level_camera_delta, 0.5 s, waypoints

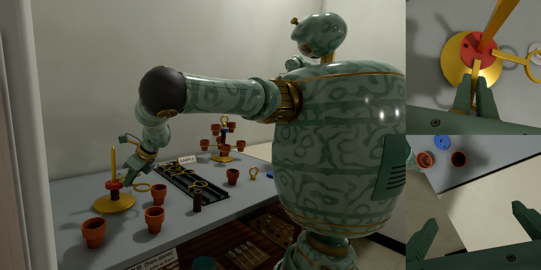R 466 58 1201, 0 100 1, -50 -1 87, 110. L -241 314 711, -51 85 16, 28 -2 96, 9. Base. Camera 408, 1 20 98, 100 -4 0

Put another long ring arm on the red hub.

R500500500 L504491500500500500515 B500500500
